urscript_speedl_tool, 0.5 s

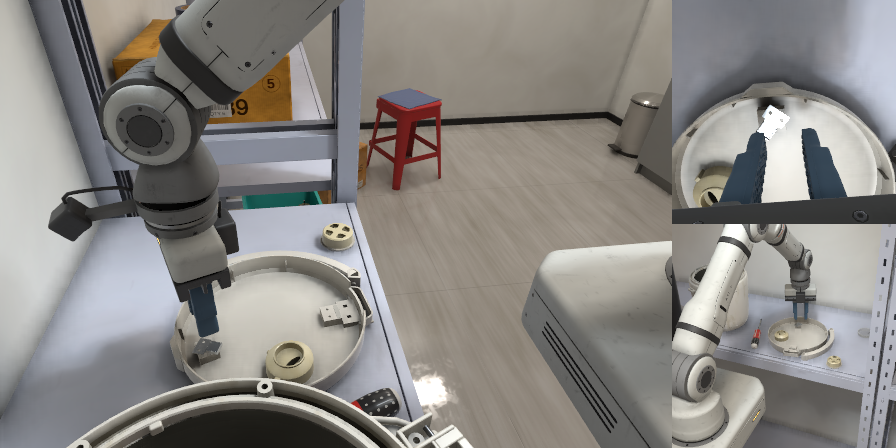R -140 352 343, -1 100 0, -48 -1 88, 26. Camera 408, 0 57 82, 100 -1 0

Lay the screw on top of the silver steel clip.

speedl(in_tool([-0.016, 0.124, -0.013, -0.02, 0.04, 0.67]), a=5)
rq_move(216)
